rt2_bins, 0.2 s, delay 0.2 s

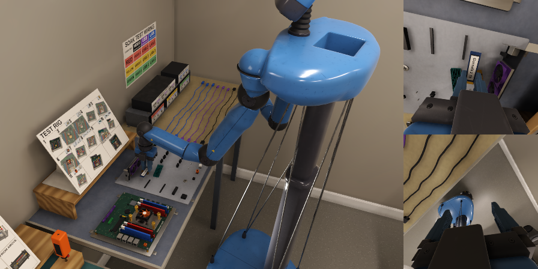R 360 -411 95, 0 0 -100, -29 -96 0, 94. L 542 283 54, 0 -1 -100, 97 25 0, 21. Base. Camera -344 1247 1178, 42 -70 -58, -83 -55 5

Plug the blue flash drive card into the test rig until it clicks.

0 128 128 128 128 128 128 0 114 167 129 128 128 128 255 128 128 128
